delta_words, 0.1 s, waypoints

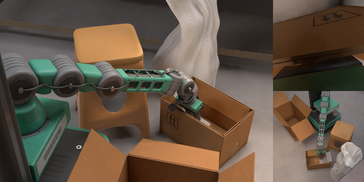R 250 1286 1360, 28 93 24, -71 3 70, 29. Camera 1385, 0 64 77, 100 0 0

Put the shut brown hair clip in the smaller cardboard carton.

R down 17 close 29
